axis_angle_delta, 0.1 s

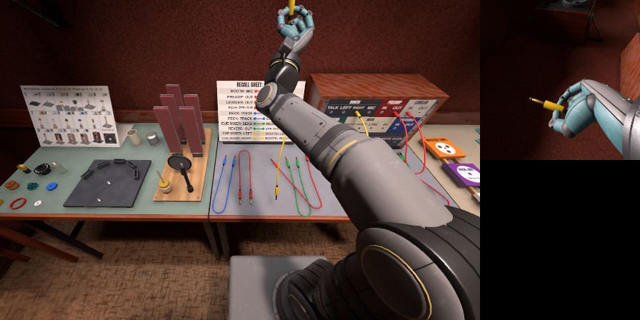R 530 52 621, 73 34 60, 43 -90 0, 1, tips 15 29 90, 17 47 92, 6 38 52. Base. Head 0 49. Camera 17 159 709, 66 0 -75, 0 -100 0

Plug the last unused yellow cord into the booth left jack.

position: 0.0 0.0 0.3; gripper: 0.0; thumb: 0.2 1.0 -0.5; index: 0.1 -0.9 -0.5; middle: 0.0 0.0 0.0
base: 0.0 0.0 0.0
